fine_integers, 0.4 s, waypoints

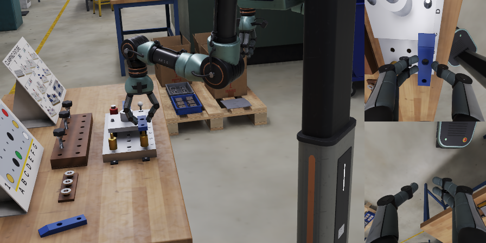R 371 -371 163, 0 0 -100, -8 100 0, 28, tips 0 -23 145, 12 22 146, -12 22 146. L 429 208 77, 1 0 -100, -73 -69 -1, 24, tips 0 21 145, 12 -21 146, -12 -21 146. Base. Camera -669 1374 692, 58 -73 -37, -80 -60 -6
37081,-37066,16287,1208,-31352,-61,2843,0,-2311,14514,1151,2235,14650,-1151,2249,14641,42942,20815,7723,-28801,12367,-97,2404,0,2056,14458,1151,-2057,14618,-1152,-2058,14617,0,0,0

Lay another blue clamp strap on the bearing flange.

37085,-37058,16290,1205,-31356,-50,2838,0,-2321,14512,1152,2243,14644,-1151,2258,14635,42865,20933,6525,-28794,12372,-103,909,0,-204,13472,1152,-263,13993,-1151,-258,13984,-3,8,4
